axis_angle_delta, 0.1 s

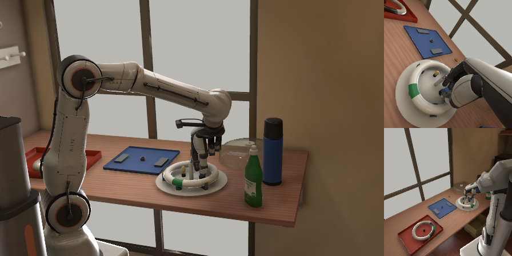R 516 -194 823, 0 1 -100, 80 60 0, 17, tips 21 47 176, 33 85 178, 8 86 178, -14 57 93, -30 56 82. Base. Camera -749 -806 1433, 85 43 -31, 44 -90 -3

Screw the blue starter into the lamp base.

position: 0.0 0.0 0.0; rotation: 0.26 0.80 -0.55 0.2; gripper: 1.0; thumb: 0.0 0.4 0.0; index: 0.0 -0.4 0.0; middle: 0.1 -0.5 0.0; little: 0.0 0.0 0.2
base: 0.0 0.0 0.0
